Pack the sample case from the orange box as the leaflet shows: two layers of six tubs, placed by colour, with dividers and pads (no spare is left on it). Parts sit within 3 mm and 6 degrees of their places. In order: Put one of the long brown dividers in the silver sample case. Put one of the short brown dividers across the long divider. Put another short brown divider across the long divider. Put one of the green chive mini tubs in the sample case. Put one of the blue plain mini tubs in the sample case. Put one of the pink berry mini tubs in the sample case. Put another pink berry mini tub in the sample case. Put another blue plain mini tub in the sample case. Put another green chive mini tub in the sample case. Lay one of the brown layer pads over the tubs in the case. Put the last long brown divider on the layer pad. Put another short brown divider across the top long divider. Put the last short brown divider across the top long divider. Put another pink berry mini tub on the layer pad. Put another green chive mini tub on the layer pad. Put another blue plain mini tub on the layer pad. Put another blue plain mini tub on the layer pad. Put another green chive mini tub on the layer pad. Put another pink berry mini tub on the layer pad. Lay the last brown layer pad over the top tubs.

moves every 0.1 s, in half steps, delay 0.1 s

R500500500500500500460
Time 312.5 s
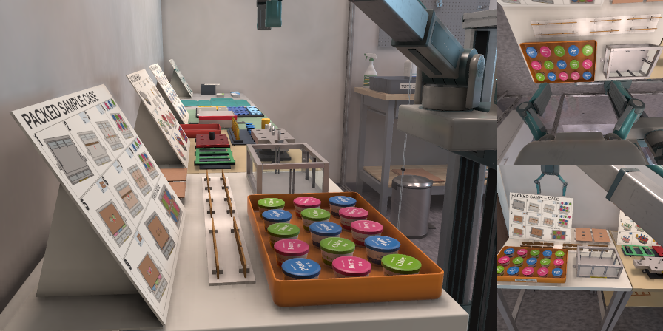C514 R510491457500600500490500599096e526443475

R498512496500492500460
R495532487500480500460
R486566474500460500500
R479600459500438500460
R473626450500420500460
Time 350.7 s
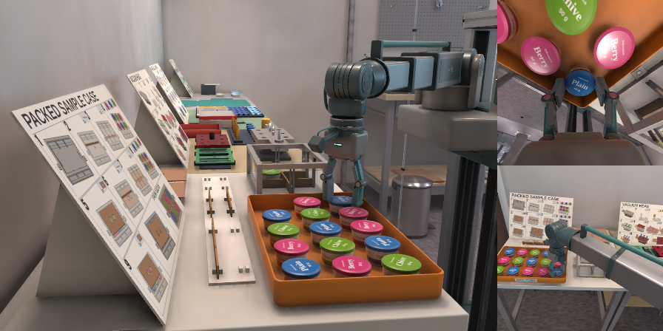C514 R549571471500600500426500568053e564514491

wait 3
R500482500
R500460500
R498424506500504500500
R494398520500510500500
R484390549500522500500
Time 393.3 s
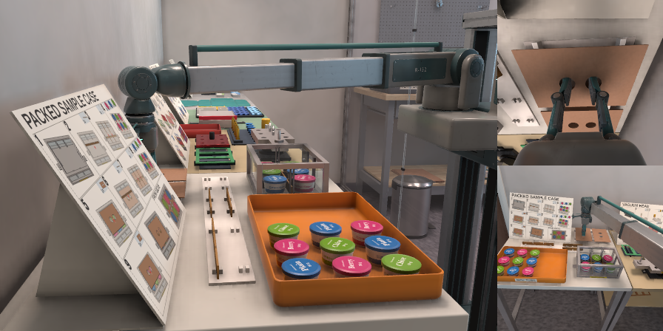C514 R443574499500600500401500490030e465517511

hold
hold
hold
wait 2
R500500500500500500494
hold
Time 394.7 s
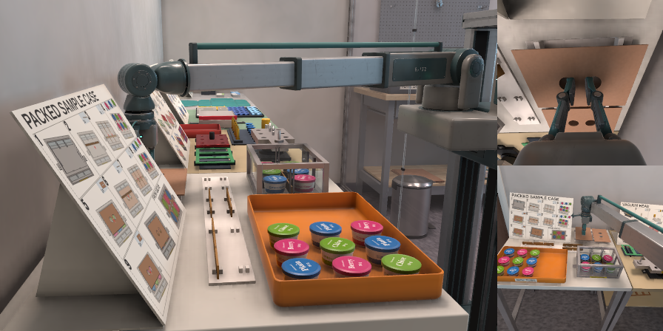C514 R443571499500600500400500490017e465514511

R571414519500542500500
R602430528500558500500
R622458534500568500500
R631476538500572500500
R634490537501574498500
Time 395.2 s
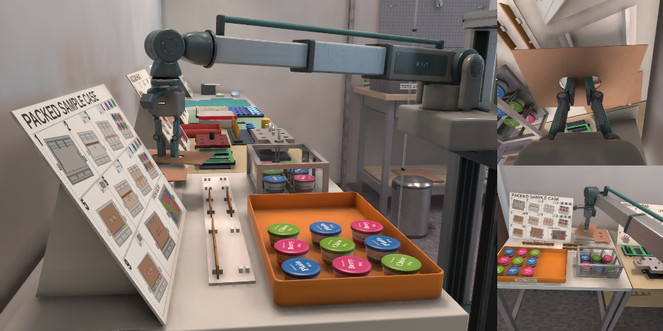C514 R460554504499600500403500525017e482499516

R634494537499574497500
R635494536499574497500
R634496537500574500500
R634496537500576500500
R634498537500576500500
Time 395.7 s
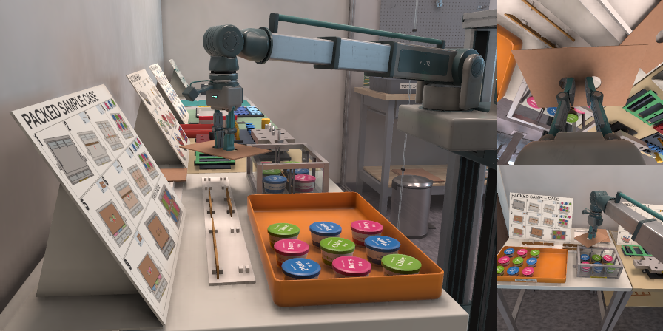C514 R491552513500600500434500575017e512498526

R631500535501572498500
R622502534501568498500
R593506527499552497500
R564508516498536499500
R532508507500518500500
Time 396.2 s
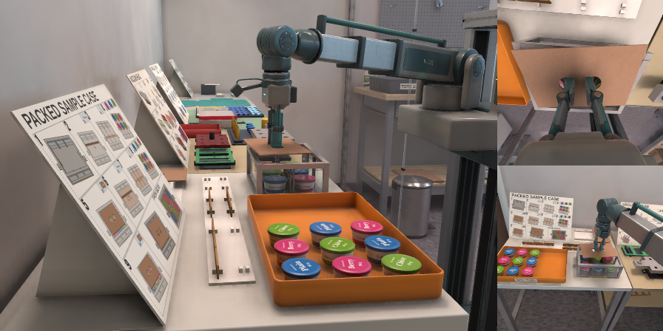C514 R519552521500600500482500598017e540498535

R512504503500508500500
hold
hold
hold
R500506500
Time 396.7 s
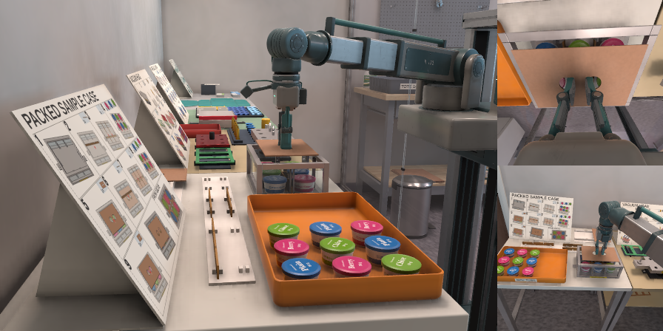C514 R524553522500600500491500600017e544499536

R500514500
R500530500
R500546500
R500556500
R500556500
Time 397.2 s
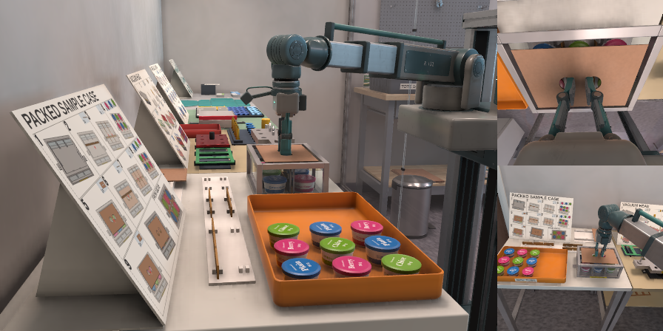C514 R524558522500600500490500600017e544503536

R500542500
R500526500
R500512500
hold
hold
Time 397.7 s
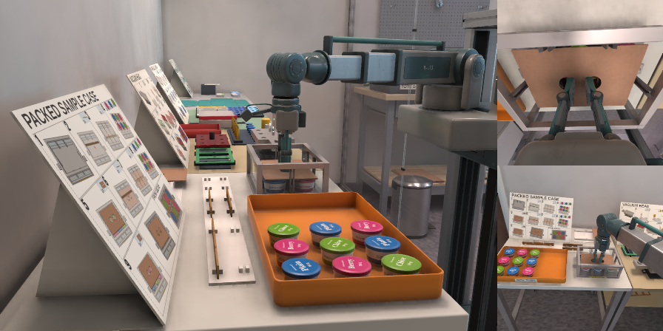C514 R524567522500600500490500600017e544511536

R500500500500500500510
R500500500500500500509
hold
hold
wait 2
R498484499500498500500
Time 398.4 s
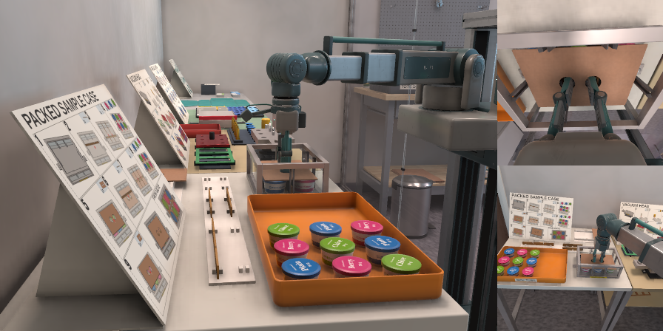C514 R524567522500600500490500600026e544511536

R497462493500494500500
R489434473500484500500
R480418448501472498500
R465430416501458498500
R456454390500446500490
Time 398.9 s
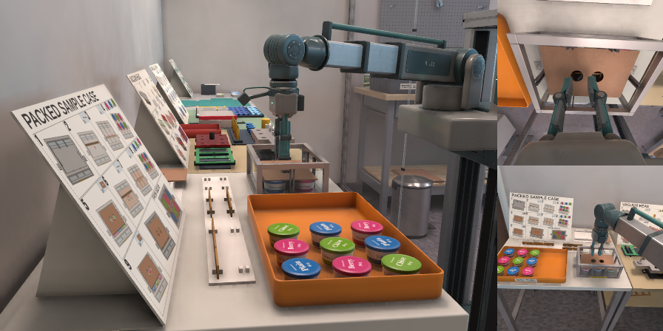C514 R521555516500600500478500598026e542502532

R450484374500438500500
R449504369500436500500
R447516368500436500500
R449522369500436500500
R447522370497436501500
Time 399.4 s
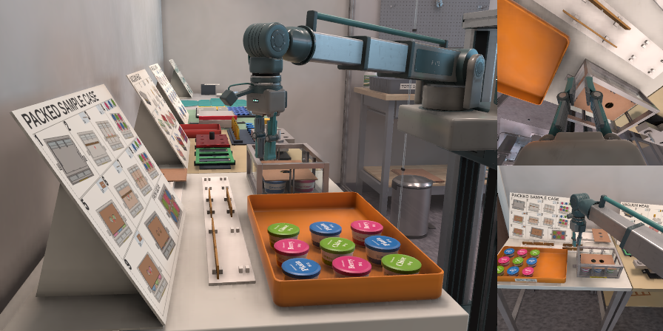C514 R510553487500600501435500576016e529498506

R449522369497436501500
R447522370497436501500
R449522369500436500500
R447524370500436500500
R449526372500436500500
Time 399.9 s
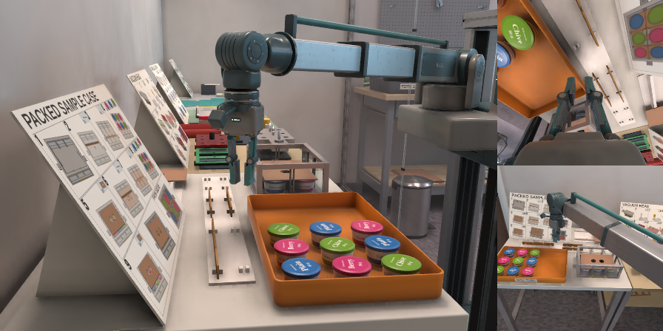C514 R499558460500600500408500539016e516502477

R450534377499440502500
R455540388499444502500
R467542420499460502500
R480538451498474499500
R493524478
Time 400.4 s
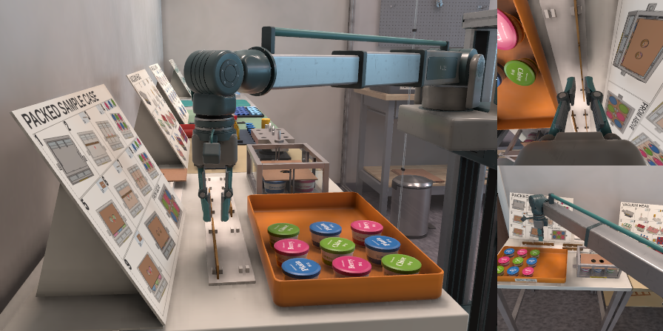C514 R488567432500600501400500492016e505509451

hold
hold
hold
R499522504
R501540506
R501540506
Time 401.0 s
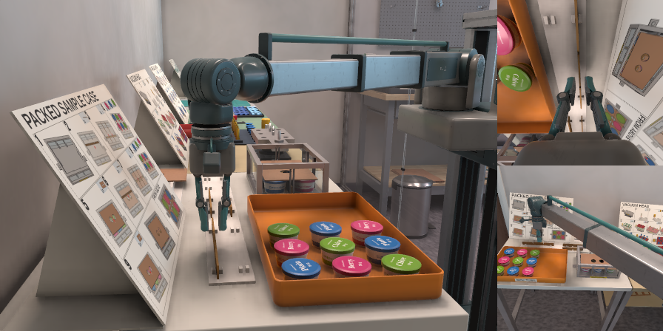C514 R487569430500600500401500489016e504513449

R501524503
hold
R500504500
R500502500502500501484
hold
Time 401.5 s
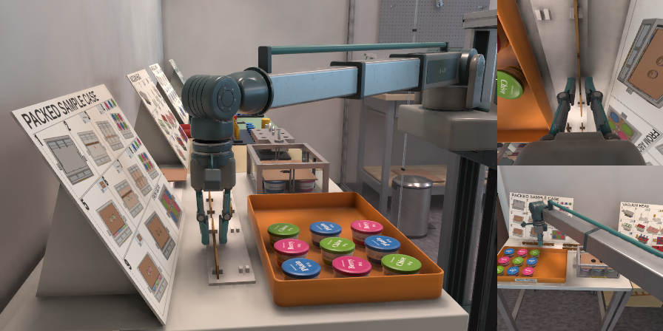C514 R487575431501600500401501489016e504518450

hold
hold
hold
hold
hold
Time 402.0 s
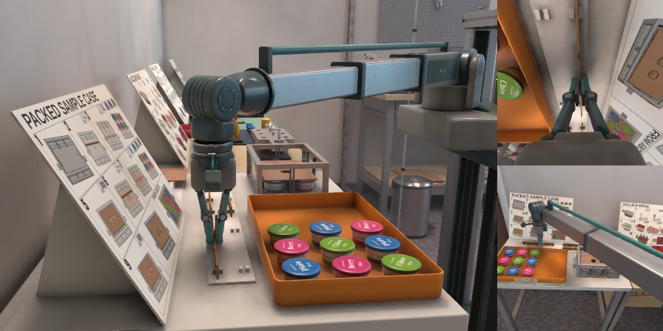C514 R487575431500600501401500489002e504518449

hold
R500480500
R502458501
R505422513497500501500
R512398532
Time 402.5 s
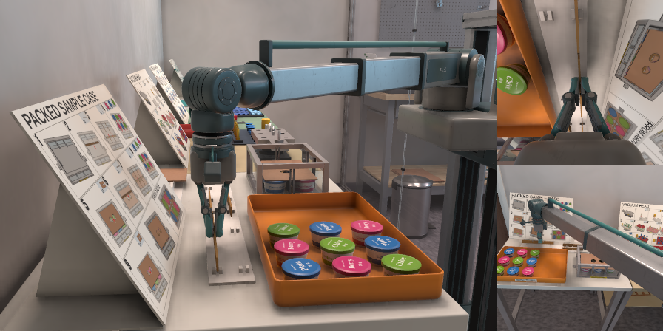C514 R487571431500600500401500489002e504515449

R526398566
R539416596
R546448621
R550470633
R551488638
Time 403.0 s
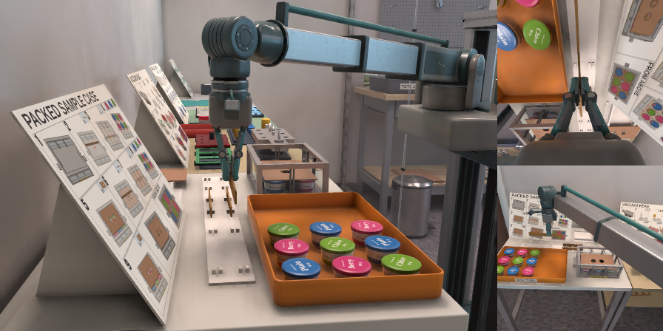C514 R495552450500600499401500489002e511497466

R552494637
R551496638
R551496638
R551498638503502499500
R554498638
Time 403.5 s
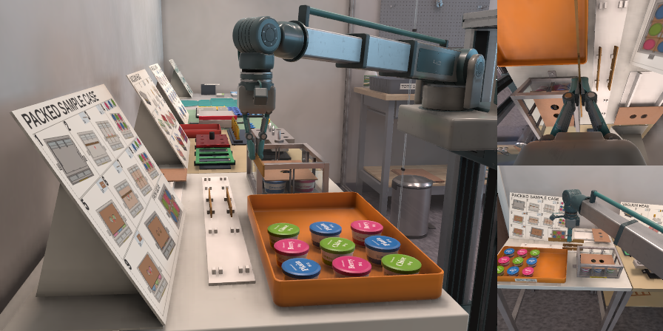C514 R505550479500600499401499489002e524496497

R554498638
R552498637
R551500636
R548502626
R538506598
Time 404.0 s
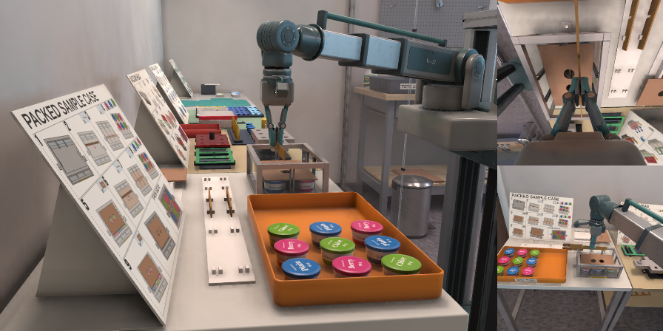C514 R519550514500600500400500490002e537496526

R526510566
R513508535
hold
hold
hold
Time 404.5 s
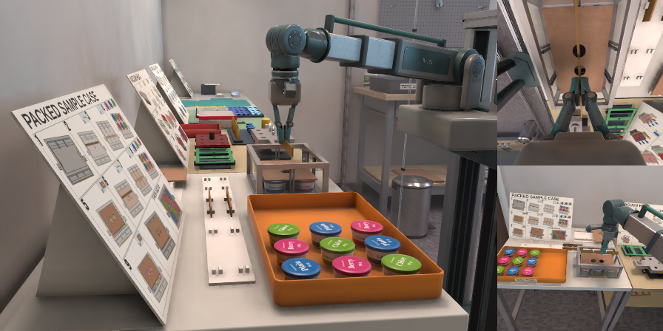C514 R523551526500600500400500490002e544497540

R500506500
R500514500
R500530500
R499542497
R501552498
R500552500
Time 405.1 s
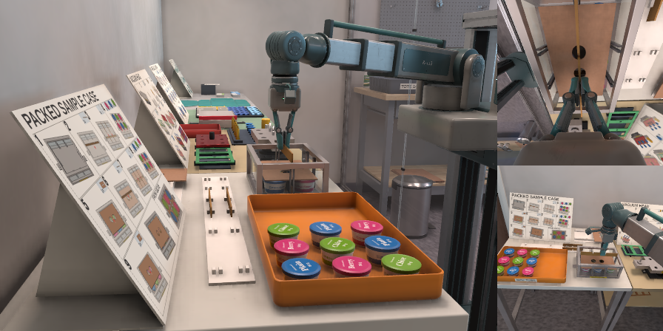C514 R523556526500600500400500490002e544501540

R500540500
R500526500
R500512500
hold
hold
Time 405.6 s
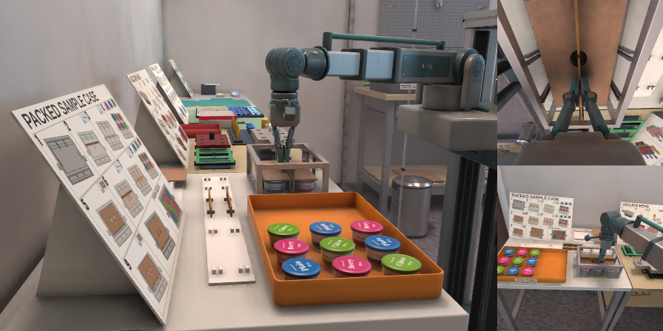C514 R523564526500600500400500490002e544508540

R500500500498500499510
hold
hold
hold
hold
hold
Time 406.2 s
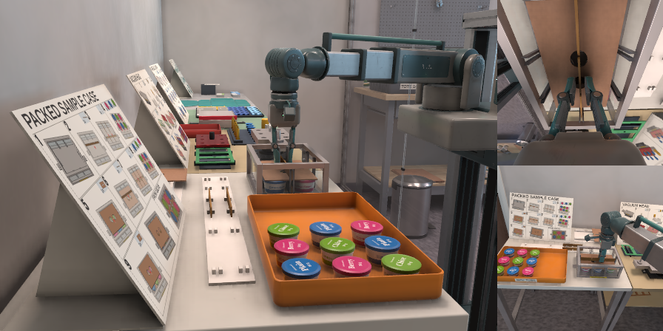C514 R523564526500600500400500490016e544508540

R500480500
R498456499
R494420494
R485398483
R456414451
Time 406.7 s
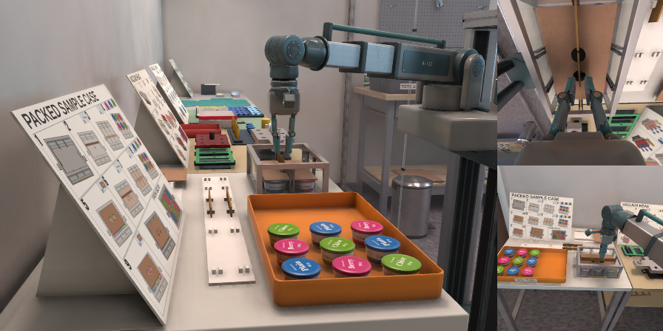C514 R522555525500600499400500490016e543502540

R426448416
R404484392
R397504385
R401526390
R410550398
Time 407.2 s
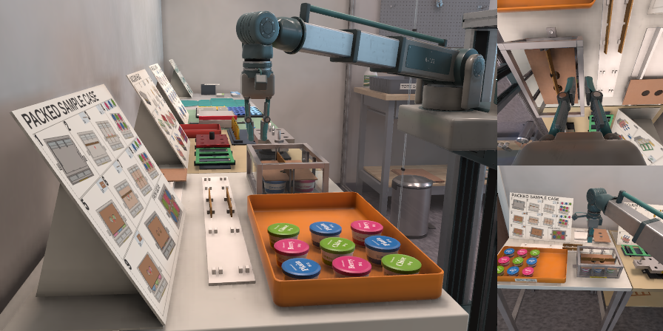C514 R504546505500600500400500490016e527492522

R428582417500498500500
R448604441
R471598468
R487574487499500502500
R495540497
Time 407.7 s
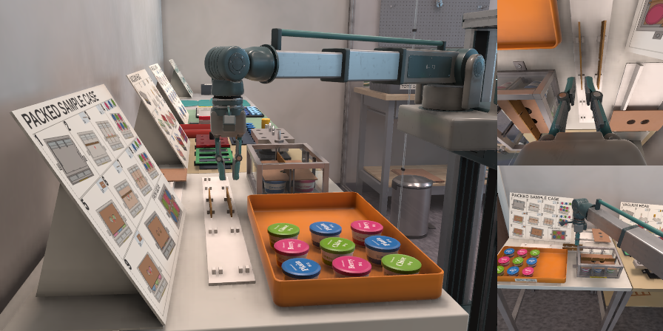C514 R491565490501600500401501489016e511507505

hold
hold
hold
R501520498
R501540498
R501540498
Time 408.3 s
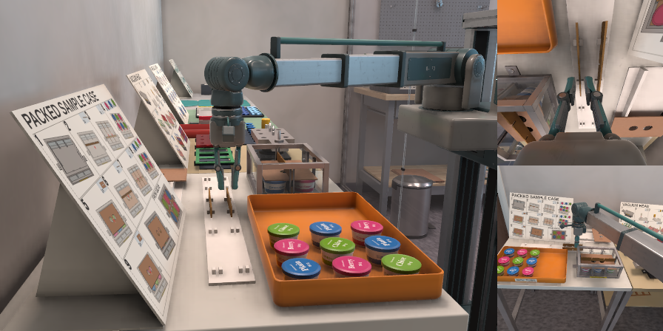C514 R491570489500600500401500489016e511513505

R501524498
R501508498
hold
R500502500
R500500500500500500484
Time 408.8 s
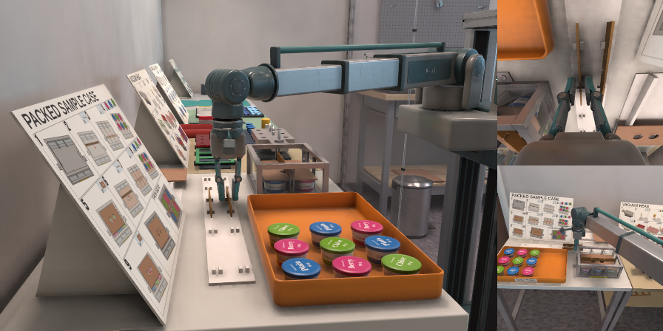C514 R491575489500600500401500489016e511518504

hold
R500500500
hold
hold
hold
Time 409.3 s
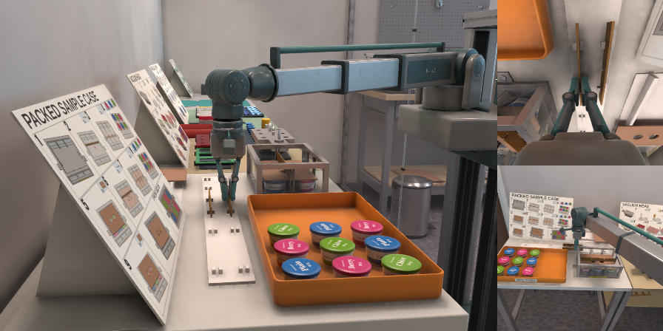C514 R491575489500600500401500489002e511518504

hold
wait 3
R500482500
R501460503
R506422506500510500500
R513394516500522500500
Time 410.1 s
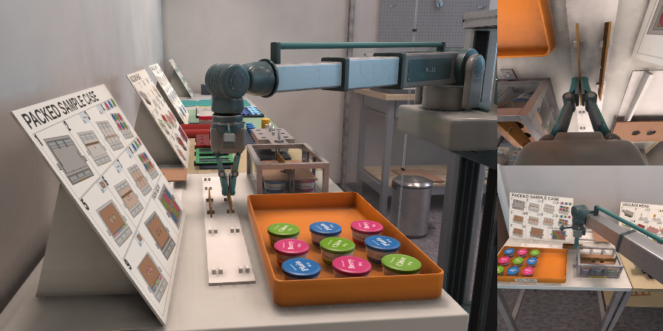C514 R491572489500600500401500489002e511515505

R531390536500544500500
R550402558500564500500
R564430572500580500500
R572454580500586500500
R574476584501588498500
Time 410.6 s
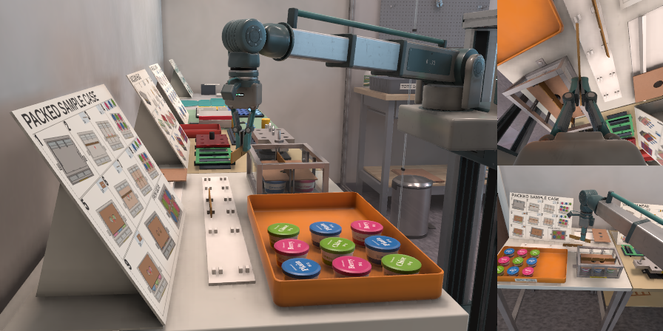C514 R501549500499600499406500534002e519496514

R574488584501588498500
R572496583501590498500
R573500581500590500500
R572506583500588500500
R570512579500584500500
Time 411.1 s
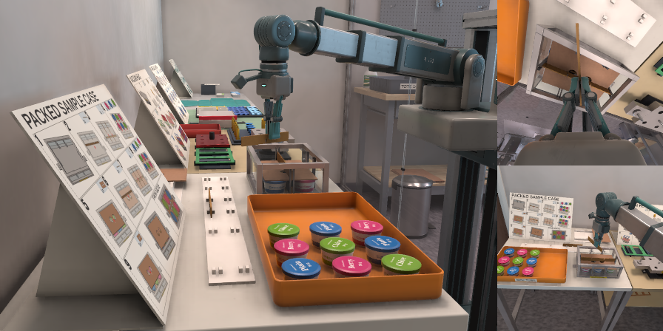C514 R518547519500600500451500587002e536493532

R556520564501568498500
R537524542501548498500
R518520520
R507510507500510500500
hold
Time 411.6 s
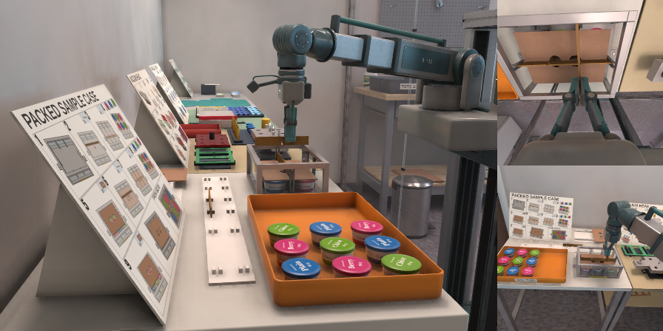C514 R528551530500600500490500599002e548497544

hold
hold
R500504500
R500512500
R500528500
R498544499
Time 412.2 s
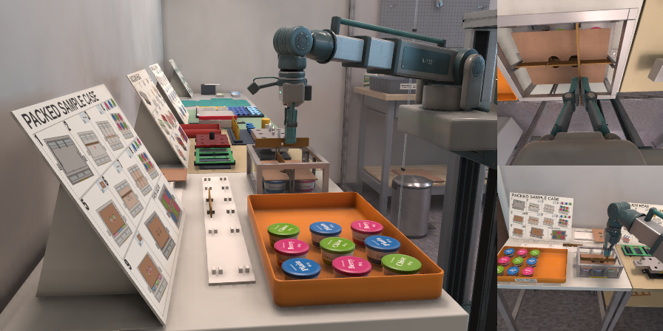C514 R528552531500600500491500600002e548498545

R500552500
R500554500
R500540500
R500526500
hold
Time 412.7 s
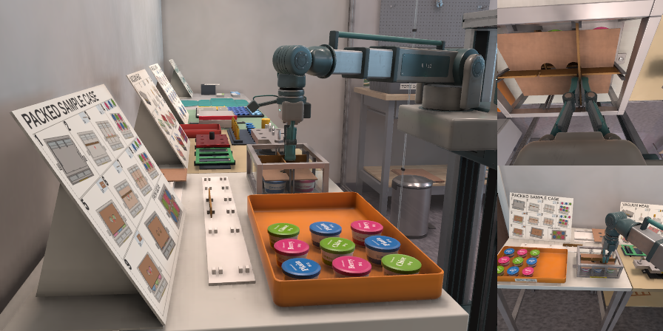C514 R528563531500600500490500600002e548507544

R500504500
hold
hold
hold
R500500500500500500510
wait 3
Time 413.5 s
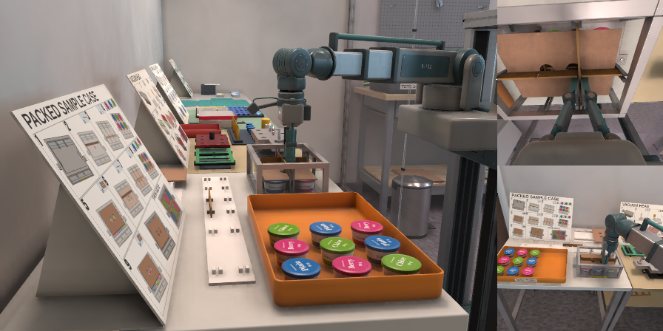C514 R527564531500600500490500600005e548508545

hold
hold
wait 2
R500480500
R500454500500498500500
R497414498500494500500
